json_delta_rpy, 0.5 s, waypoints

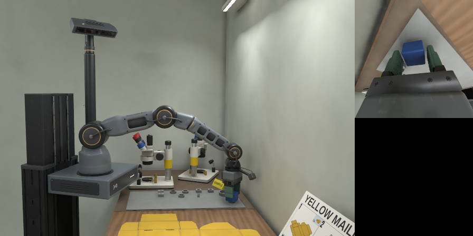R 638 182 850, 0 0 -100, -33 -95 0, 56. Base. Camera 791 -1225 1306, -28 96 -9, 96 28 1

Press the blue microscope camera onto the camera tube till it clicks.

{"arm": {"position": {"x": -0.4, "y": -0.3, "z": -11.0}, "rotation": {"roll": 0.0, "pitch": 0.0, "yaw": -0.2}}}
